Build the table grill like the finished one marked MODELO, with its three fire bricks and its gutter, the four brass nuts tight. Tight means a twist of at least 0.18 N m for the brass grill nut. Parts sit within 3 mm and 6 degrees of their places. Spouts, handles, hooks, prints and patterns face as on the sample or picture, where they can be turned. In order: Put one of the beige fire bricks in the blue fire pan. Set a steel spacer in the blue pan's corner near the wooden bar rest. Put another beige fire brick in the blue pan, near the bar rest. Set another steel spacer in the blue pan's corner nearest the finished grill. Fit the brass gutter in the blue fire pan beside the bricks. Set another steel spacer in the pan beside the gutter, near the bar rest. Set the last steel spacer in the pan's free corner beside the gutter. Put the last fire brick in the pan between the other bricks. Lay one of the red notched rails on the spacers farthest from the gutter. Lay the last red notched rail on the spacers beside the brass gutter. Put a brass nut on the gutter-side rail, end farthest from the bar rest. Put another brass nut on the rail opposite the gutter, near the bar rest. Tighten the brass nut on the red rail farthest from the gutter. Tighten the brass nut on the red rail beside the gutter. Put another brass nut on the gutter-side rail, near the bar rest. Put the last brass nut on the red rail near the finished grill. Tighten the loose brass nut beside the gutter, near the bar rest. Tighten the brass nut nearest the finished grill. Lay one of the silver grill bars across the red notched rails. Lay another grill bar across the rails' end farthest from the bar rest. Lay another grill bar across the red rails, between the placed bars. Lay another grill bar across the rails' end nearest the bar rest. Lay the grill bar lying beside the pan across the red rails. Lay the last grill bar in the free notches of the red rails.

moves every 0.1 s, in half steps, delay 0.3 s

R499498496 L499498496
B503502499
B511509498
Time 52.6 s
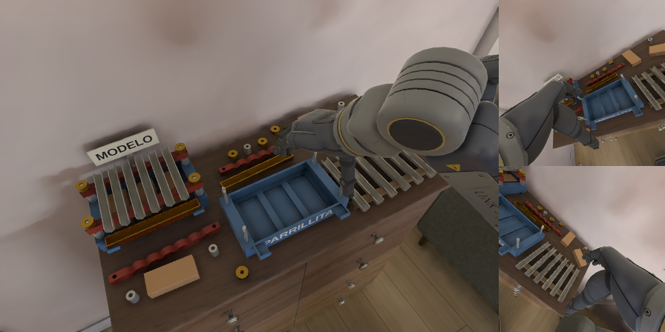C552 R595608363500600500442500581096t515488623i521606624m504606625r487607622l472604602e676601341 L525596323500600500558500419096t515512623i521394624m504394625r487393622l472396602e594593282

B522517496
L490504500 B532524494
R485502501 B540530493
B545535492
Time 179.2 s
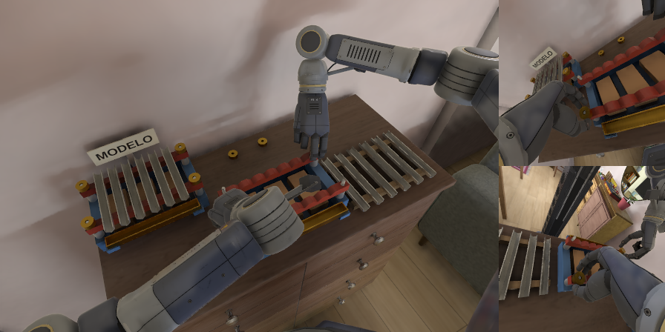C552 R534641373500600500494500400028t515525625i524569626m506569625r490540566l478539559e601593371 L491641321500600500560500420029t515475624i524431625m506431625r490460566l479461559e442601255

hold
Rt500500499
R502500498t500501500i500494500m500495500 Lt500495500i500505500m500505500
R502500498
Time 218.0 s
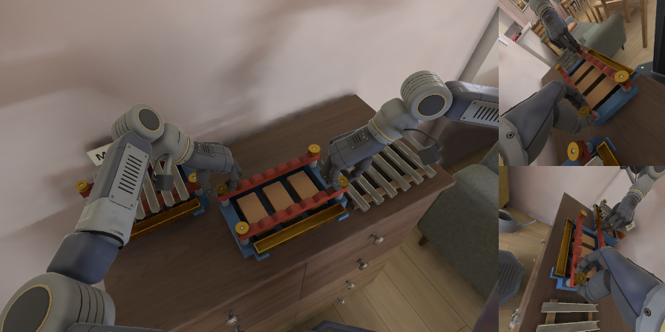C552 R545641347500600499400500493017t508530623i525559625m506565625r490543556l478541551e647605349 L478641345500600500402500481018t522470624i523436625m505437624r490457556l478458551e444593268

Rt517526490i497487495m498487494 L502500492500570502500t492475491m501507497
L502500490500564502500t490475490i498516494e535476557
L500498492500540502500e523482536
Ri497484494m500489495 L498498491500516502500t487475490i498516495m501505498
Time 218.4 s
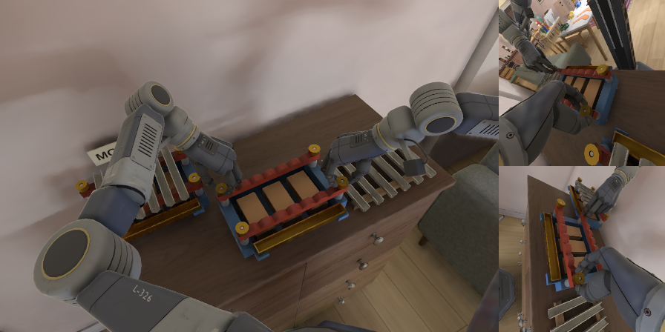C552 R545641348499600500402499522017t510529624i524561625m507562624r490543556l478541551e647608348 L478641346501600500405501532018t520470624i524435626m505439624r490457556l478458551e450590282

L496498489t497475490i498518494m501505498
Lt511480493i498516496m500507497
R500498492500500498500t511519494i496487496m500492497 Lt513487496i498514496
R500500492498486498500t504507499i498496499m500497499 L489496496t510499501i498506498m499502499r500500502l500501501
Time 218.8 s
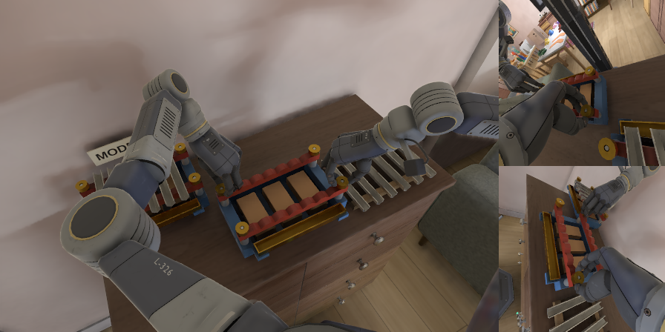C552 R545641348499600500402499522017t512530623i525563625m505561624r490543556l478541551e647608348 L479641346501600500419501559009t506463621i524436625m506442623r490457556l478458551e455587289

R500500492498470498500t500499500i500501500m500501500e504478511 L487494495t509515505i499496499m500493501r500501504l501501503
R500498492500466498500t500498500i500502500m500502500e504476511 L487488495t508525507i500489500m500487502r500502508l501503506
R500500492500470500500t500497500i500502500m500503500e500484508 L491478496t508528507i500488501m500487502r500502507l501502507
R499500494500482500500t500495500i500503500m500503500e499492506 L504470499500492502500t508528505
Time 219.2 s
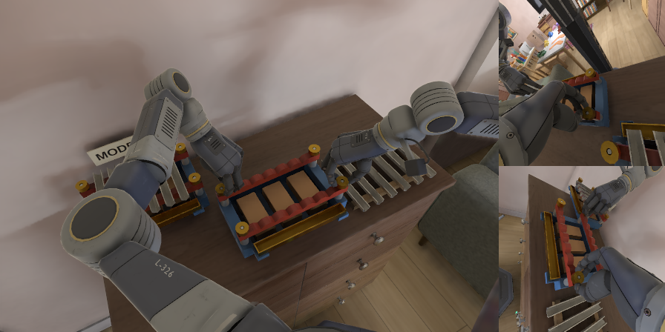C552 R545641348499600500402499518018t512530624i525564626m506562624r490543556l478541551e647607348 L480640345501600500420501560000t506451617i524440625m506442623r490457556l478458551e455587289

Rt502492500i500506500m500508500r500500503l500499501 L530466504500488502500t504512501i500497500r500500502
R500496498500498500500t503493500i499505499m500507500r500499504l501498505 L558480515500480502500t501502500r500500502l500500501
R502490498t503497500r500498507l500499504 L583502522500470500500t500496500l500500501e510512510
R507468504500498500500r500499504l500499503 L593514524500466498500t499496500e510518508
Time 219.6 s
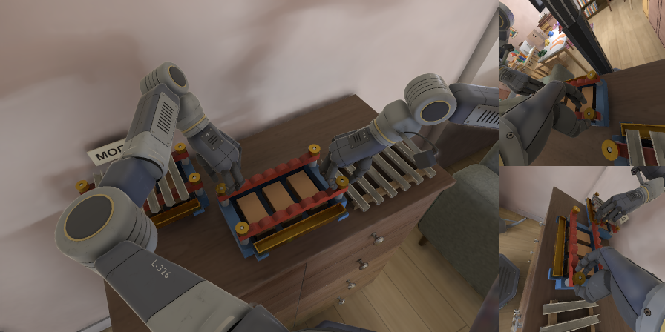C552 R545641347500600500400500497025t512526624i525567626m506565625r490543556l478541551e648603350 L479636345501600500418501558034t514478624i523428626m506429625r490460564l479461558e455585289

R516448510500494500500i499501500r500501503l500500502 L591518522500466498500e512520511
R541468527500488500500t500501501m501500501r500500502 L589518521500468498500e514518511
R566500545500486502500r500500502l501500502 L589516521500468498500
R578520554500484502500 L593516524502466498500
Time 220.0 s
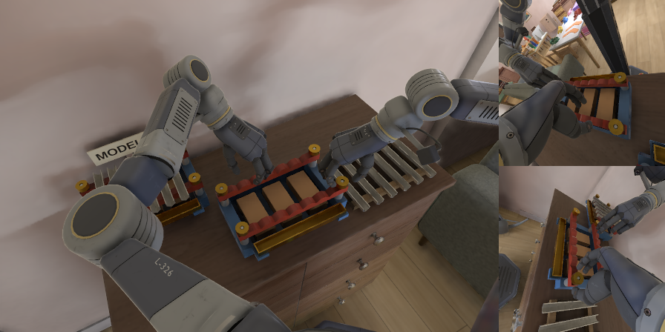C552 R546639348500600500400500496036t515521624i524571625m506572625r490541561l478540555e648601350 L493634349500600499410501544037t515480624i523428625m506428625r490460566l479461559e456587291

R578528556500484502500r500500502l500500502 L593516524502466498500
R576530555500484502500r500499501l500500502 L591518524500468498500e523512517
R574530555500482500500r500499501 L587518523500468498500e526506522
R574530555500482500500r500499501 L587518523502466498500e528508522
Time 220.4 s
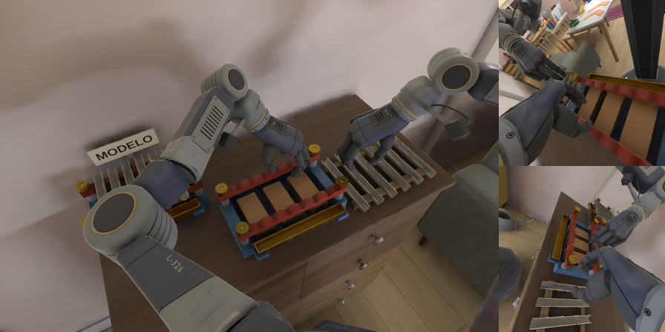C552 R559636357499600500401499486036t515522625i523572625m507572626r490541564l479539557e657601341 L516639355501600499401502516036t515478624i524428625m506428625r490460566l478461560e460591294

R574528553502482500500 L589518521502466498500e530506523
R576528553502484500500 L589518521502468498500e535502526
R576528553500484500500 L588520521502468498500e541500529
R573530553500484500500 L583526522502468498500e543502528
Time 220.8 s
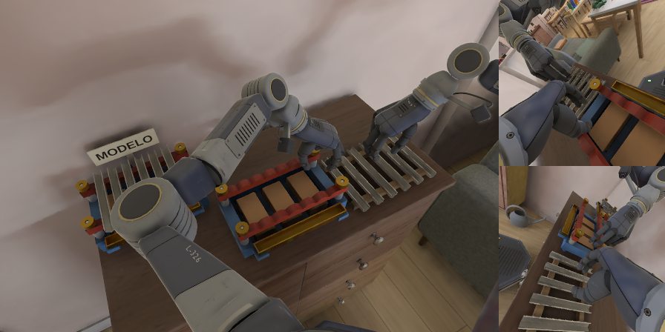C552 R574642368498600499403497475035t515522625i523572625m507572626r490541565l478539559e661604333 L534642360502600499400502494036t515478624i524428625m506428625r490460566l478461560e466593298

R565530549500484500500 L571532520502470498500e544504526
R548528535500488500500 L545534512502476498500
R527524518502492500500 L518532502502486498500
R509512504 L505520497502494500500
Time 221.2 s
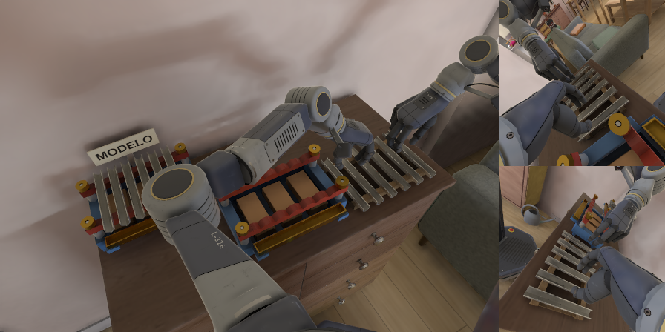C552 R593650382496600498408496462035t515522625i523572625m507572626r490540566l478539559e660604333 L556648366503600501406504467036t515478624i524428625m506428625r490460566l478461560e475593305

R502502498
R501498496500500498500
L498500498500500500500
R498500498t500505500i500497501m500495500 L498502498t500496500i500503500m500505500
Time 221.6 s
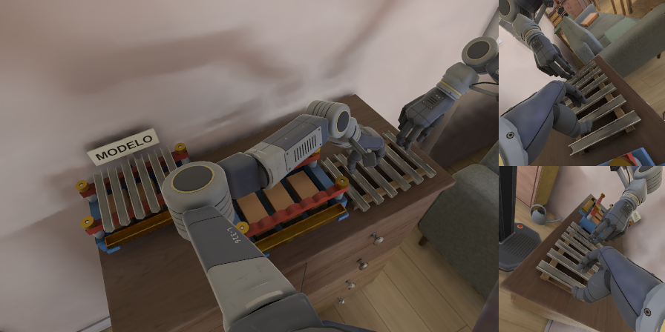C552 R600655387495600498411495456035t515522625i523572625m507572626r490540566l478539559e659604336 L563655368504600502410504456036t515478624i524428625m506428625r490460566l478461560e479595306

R498512498t500506500m500494500 L498512498t500495500i500504500
R498522498i500496500 L497522497i500504500m500505500
R498528498t500504499m500497499 L497528497t500499500i500499500m500501500
R499530496t500501500i500497500m500499500 L497530497t500493499i500503500m500504499r500500499l500500499
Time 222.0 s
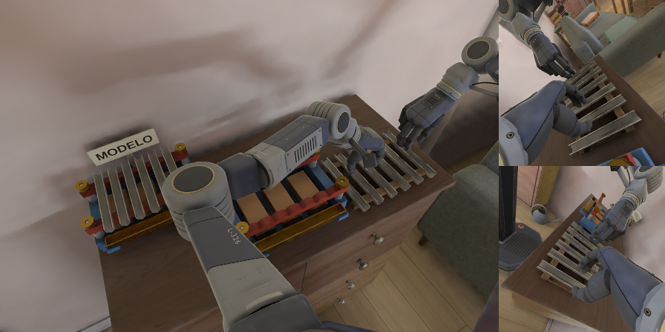C552 R601655387496600498411496456034t515522625i523572625m507571626r490540566l478539559e659604336 L563655368504600502410504456034t515478624i524428625m506428626r490460566l478461560e479595306

R499526496 L498526498t500499500i500502500m500501500r500500499l501500500
R499518496t500499500e497502503 L499520496t500494499m500504499l500500499
R498510498 L498510498t500502500m500499500r500500501l500500501
hold
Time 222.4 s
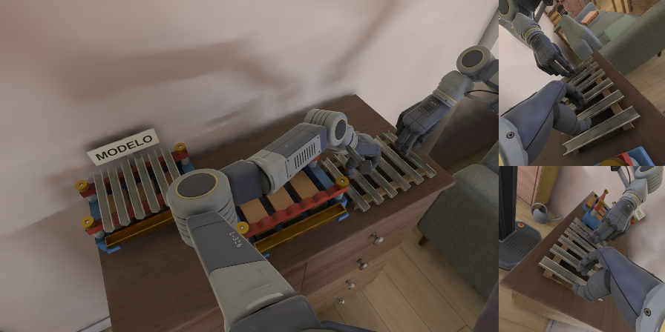C552 R600661387496600498410496456023t515528624i523568625m507566625r490540566l478539559e658607335 L562661368504600502410504456026t515473624i524431625m506433625r490460566l478461560e480599305

hold
R499498496
Ll501500500
hold
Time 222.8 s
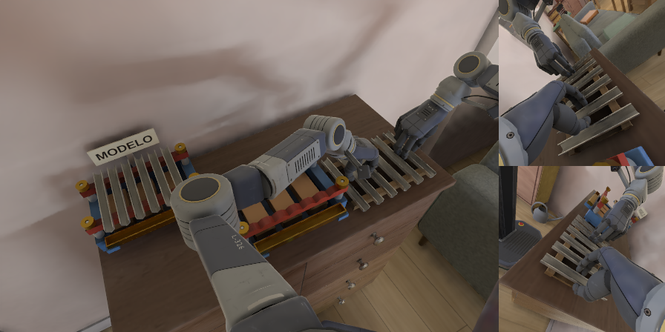C552 R600664387496600498410496456023t515528624i523566626m507566626r490540566l478539559e657608335 L562664368504600502410504456022t515471624i523434625m506434625r490460566l478461560e480601305

Rm499502499
R497496495 L499498496
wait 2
Rm500501501
hold
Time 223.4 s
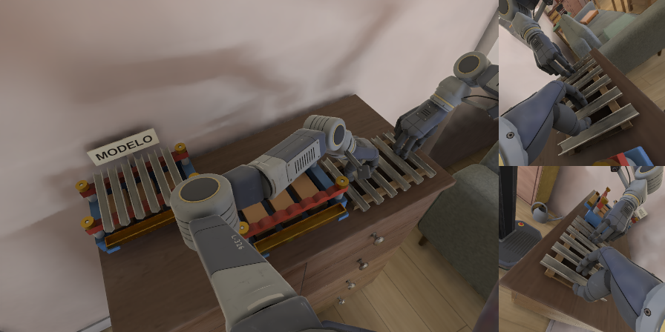C552 R600664387496600498410496456024t515527624i523566626m506566624r490540566l478539559e657608335 L562664368504600502410504456024t515472624i523434625m506434625r490460566l479461560e480601305

Rt500505500i500494500m501497501 Lt500496500i500504500m500504500
Rm501496500 L499500496
Rt501500500i500493499m500496500 Li500504500m500505500
Rt500498500i500497499m500495500 L498500498t500497500i500498500m500498500
R498500498i500498499m500495500 L498500498i500501499m500501499r500500499l500500499
R500502498m500495500 Lt501493498i499504499m500504498r500500497l500500498
Rt500505499i500498499m500499499 Lt501488496i499508498m500508497l500500497
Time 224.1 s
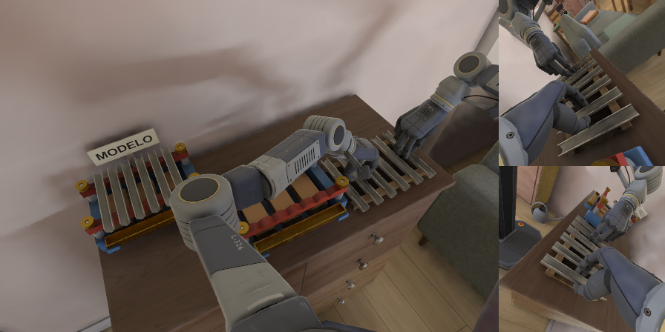C552 R600664387496600498410496456018t515529625i524562626m506563625r490540566l478539559e658608335 L562664368504600502410504456018t515470624i524436625m506436625r490460566l479461560e480601305

Rt501511498i499495499m500497498r500500498l501500498 Lm500508497r500500497
Rt501515496i499493498m499495497r500500497 Lr500500497l501500497
Rt501514496i499492498m499494497l501500497 Lr500500497
Rt501514496i499491497m499492497r500500497 L499480496r500500497l501499498e497484505
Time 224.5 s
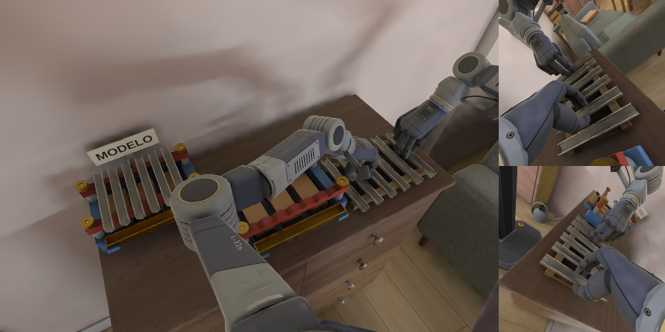C552 R600664387496600498411496456018t515527625i524561625m506560626r490540566l478539559e657608335 L562664368504600502410504456016t515468624i523436625m506436625r490460564l479461558e480601305

Rr500500497l500500498 L499446496r500500497l500500498e490464508
R498480498m500493497l500500498 L498416498e490454510
R500444498r500500497l500500498 L498400498t501488497r500499497l500500498e488450508
R486422489 L488400491e480452500
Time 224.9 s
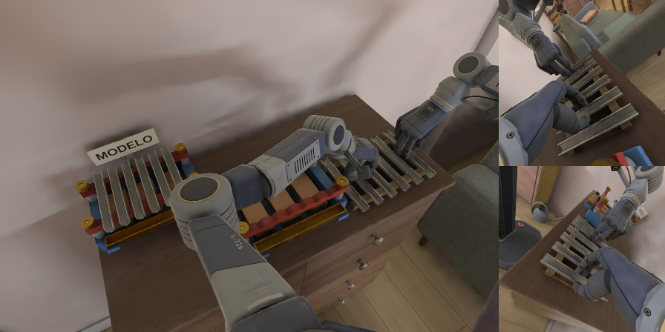C552 R600664387496600498410496456015t515530624i524560625m506561625r490540563l479540557e657608335 L562663368504600502410504456016t515468624i523437625m506437625r490460561l479461555e480599305

R458422477r500501497l500501498 L468410479e466456488
R434436465 L441432469r500499498l500499499e449468473
R417452459 L420460462e436486455
R409466456r500501498l500501498 L409482456e431502442
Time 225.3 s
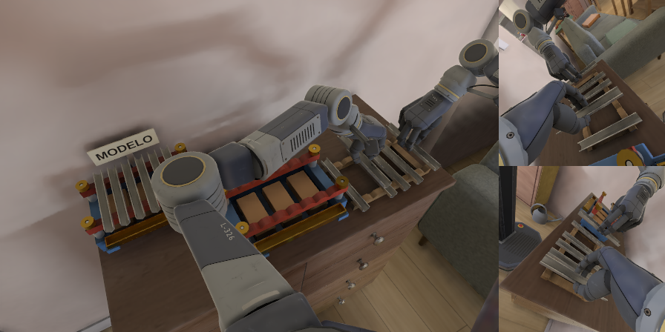C552 R599654387496600498410496456015t515530624i524560625m506560625r490540560l479540554e659604336 L561643368504600502410504456016t515468624i523437625m506437625r490459558l479460553e476589306

R410474454 L408496453t501488496m499506498r499499499l500499499e437510439
R412474454 L410502454e439512432
R411474456m500494498r499501499 L411502456e447512431
R410474454 L409502456e454516429
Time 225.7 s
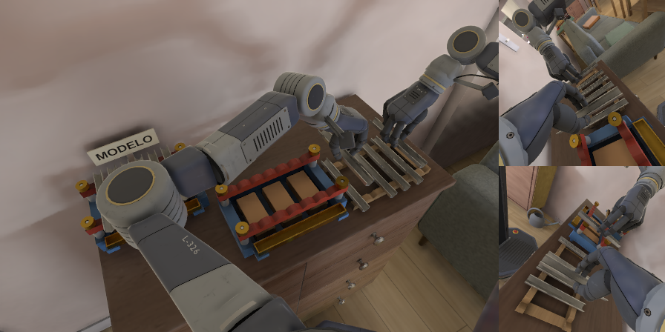C552 R582643379497600498411496456015t515529624i524560625m506560625r490541558l478541552e657602340 L545633360504600502411504455016t515468624i523437625m506437625r490458556l478459552e462584297

R410474454 L408504453e459516426
R410476454 L408504453e463510424
R410476454 L408502453e469510424
R409476456 L409504456e475512425
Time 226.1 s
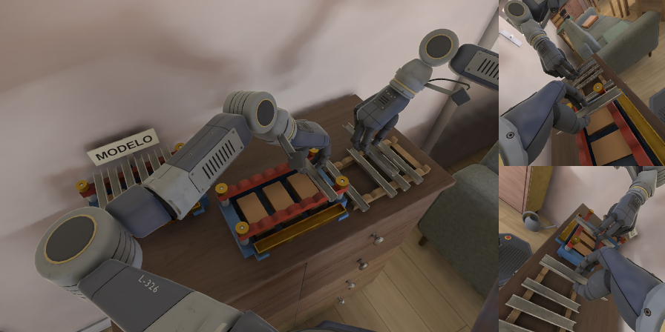C552 R562638369497600498411496456015t515530624i524560625m507560625r490542556l478541551e651600348 L524634351504600502411504456016t515468624i523437625m506437625r490458556l478459551e449587281

R409476456 L413508457e482514431
R414488455 L428514464e491514449
R419508458 L454522476e497516467
R441528469 L478520487e501510488
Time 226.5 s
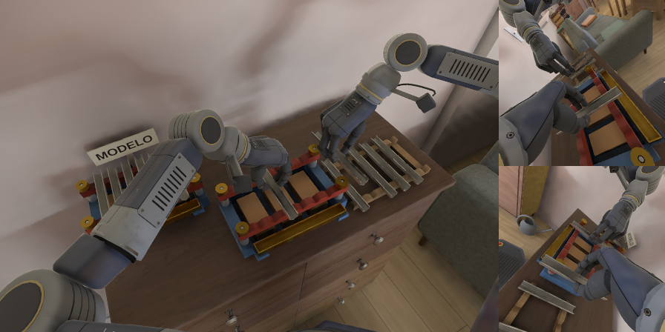C552 R541633360497600498411496456015t515530624i524560625m507560625r490542556l478541551e638597359 L503635342504600503411505456016t515468624i523437625m506437625r490458556l478459551e441590263

R474540486 L493510496e500504498
R497534497 L502502500e500500502
R504516499
hold
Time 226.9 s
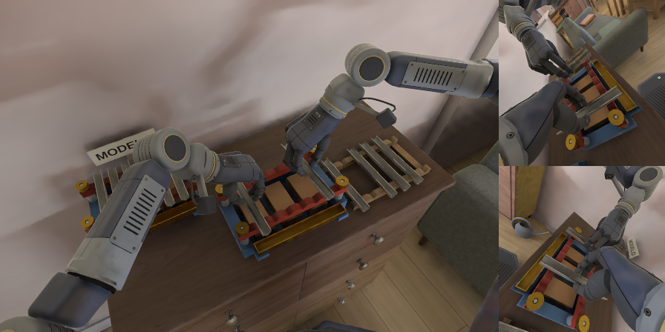C552 R523634352497600498411496455015t515530624i524560625m507560625r490542556l478541551e624596367 L492639336504600502410505456016t515468624i523437625m506437625r490458556l478459551e440593254

hold
hold
R500504498500502500500 L500502498500502500500
R500510498500504502500 L502506498500504500500
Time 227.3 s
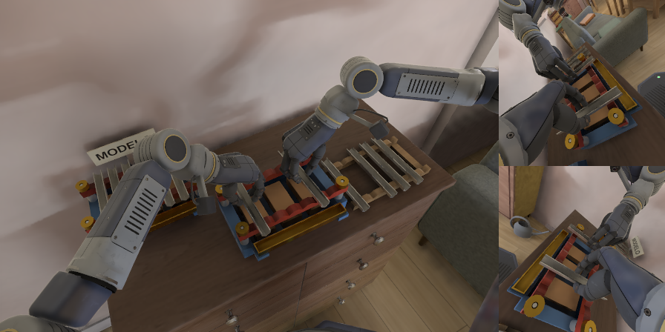C552 R523639352496600498410496456015t515530624i524560625m507560625r490542556l478541551e623599366 L492639337504600502410504456016t515468624i523437625m506437625r490458556l478459551e440593254

R502512498 L502510498t500488496m500506498r500499500
R502512498 L502510498
R500508498 L502508498
R500504498 L500506498
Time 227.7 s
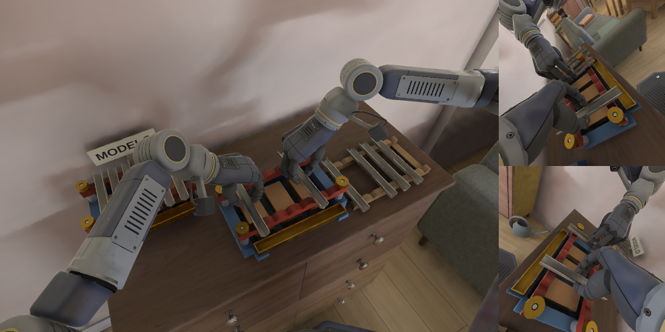C552 R523640352496600498410496457015t515530624i524560625m507560625r490542556l478541551e624599365 L492640336504600502410504457016t515468624i523437625m506437625r490458556l478459551e440594255

hold
Rt503514496i498491497r500501500
hold
hold
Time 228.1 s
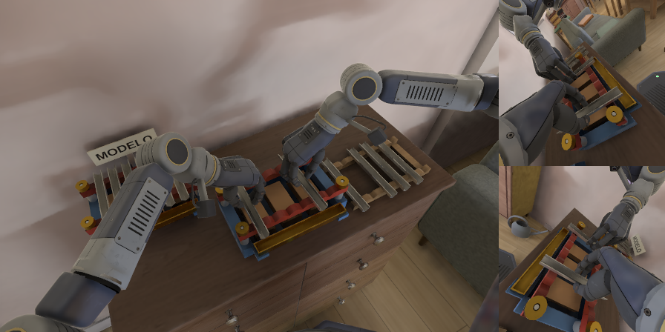C552 R523643352495600498410495457015t515530624i524560625m507560625r490542556l478541551e624601365 L492642337504600502410504457016t515468624i523437625m506437625r490457556l478459551e440595255

hold
hold
R504500499 L502500498
hold
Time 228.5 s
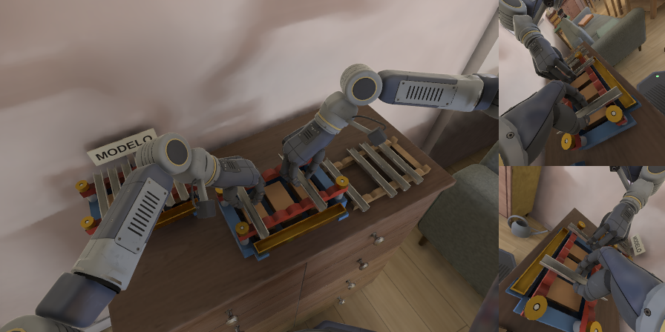C552 R523643352495600498410495457015t515529624i524560625m507560625r490543556l478541551e624601365 L492642337504600502410504457016t515468624i523437625m506437625r490457556l478459551e440595255

hold
L502498498
hold
Rt501511497i499493498m499495498 Lt500491497i500505499m500505498
Rt500504499i500498499m500498499 L502502498t500497499i500502499m500502499
R502502500t500499500i500501500m500501500 Lt500501500i500499500m500499500
Rt500498500i500502500m500502500 Lt500502500i500498500m500497500
R502500498t500496500i500503500m500503500 L500502498t500502500i500497500m500497500
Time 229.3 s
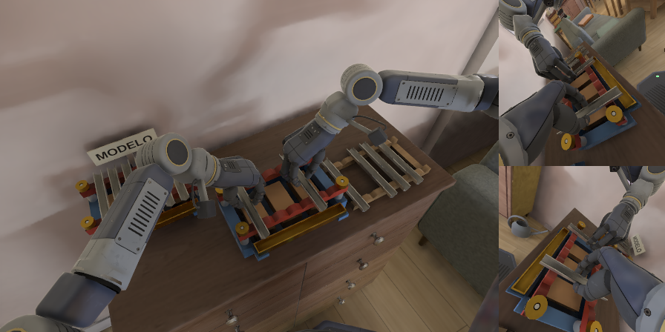C552 R523643352495600498410495457016t515530624i524560625m506560625r490543556l478541551e624601365 L492643337504600502410504457016t515468624i524437625m506437625r490457556l478459551e440595255

Rt500496500i500503500m500504500 Lt500502500
R502498498t500498500i500503500 L500498498
R502496498 Lt500502500m500499500r500501502l501502502
R504492499t500501500i500502500m500502500r500499502l500500503 L504492499r500502506l501502506
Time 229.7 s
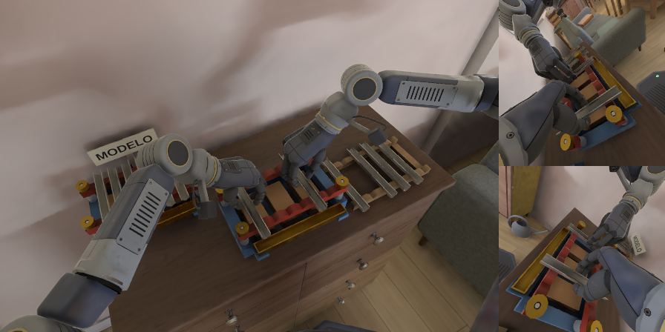C552 R523643352495600498410495457022t515527624i524563625m507564626r490543556l478541551e624601365 L492643337504600502410504457021t515470624i524435625m506434625r490457556l478459551e441596255

R515472505r500498506l500499503 L521474507r500501504
R530458513r500499504l501498506e525476499 L542460515r500503504l500501503e501472535
R558480525e549488484 L569470529498500502500t500501500r500502503l500500502e508472559
R584510537r500500502l500500503e569510464 L592486540i500499500r500502503l500500502e518482578
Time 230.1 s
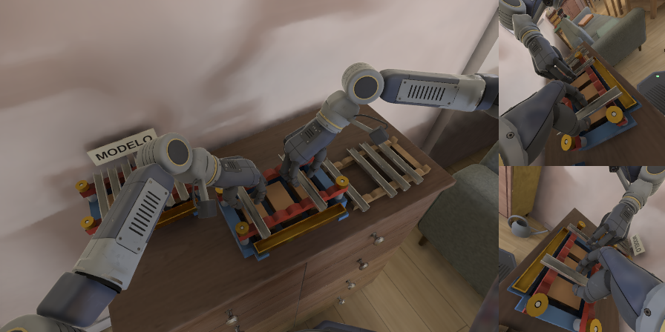C552 R524642352495600498410495457026t515526624i524566626m507567626r490542557l478541552e625601365 L493642337504600502410504457024t515472624i524434625m506433625r490459560l479461555e441595255

R595524541i499501500l500500502e571520454 L601496544499498504500r500500502e530486586
R593528541r500500502l500500502e564518452 L601500544r500500502l501500502e537486584
R592530540500498498500r500500502e555514453 L599500542500500502500e543486585
R590528540r500500502e549512455 L595500541500500502500r500499502e551486585
